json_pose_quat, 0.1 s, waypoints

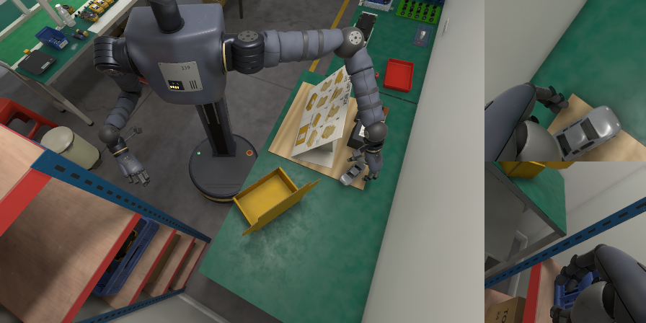R 372 -231 927, 36 -3 -93, 62 75 22, 25, tips 15 27 124, 23 67 125, 6 67 125, -10 40 66, -21 40 59. L 303 679 888, -17 -21 -96, -72 -64 27, 83, tips 15 2 124, 24 -96 125, 6 -96 125, -10 -40 66, -21 -39 59. Base. Camera 683 252 1815, -41 -7 -91, -3 100 -6
{"right": {"position": [0.372, -0.231, 0.927], "rotation": [0.177, 0.350, 0.918, 0.053], "gripper": 0.025, "thumb": [0.015, 0.027, 0.124], "index": [0.023, 0.067, 0.125], "middle": [0.006, 0.067, 0.125], "ring": [-0.010, 0.040, 0.066], "little": [-0.021, 0.040, 0.059]}, "left": {"position": [0.303, 0.679, 0.888], "rotation": [0.133, 0.906, -0.401, -0.033], "gripper": 0.083, "thumb": [0.015, 0.002, 0.124], "index": [0.024, -0.096, 0.125], "middle": [0.006, -0.096, 0.125], "ring": [-0.010, -0.040, 0.066], "little": [-0.021, -0.039, 0.059]}, "base": [0.000, 0.000, 0.000]}

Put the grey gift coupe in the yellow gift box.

{"right": {"index": [0.023, 0.067, 0.126], "middle": [0.005, 0.067, 0.125], "ring": [-0.010, 0.041, 0.065], "little": [-0.021, 0.040, 0.060]}, "left": {"position": [0.304, 0.679, 0.888], "rotation": [0.129, 0.907, -0.400, -0.029], "ring": [-0.010, -0.040, 0.067]}}
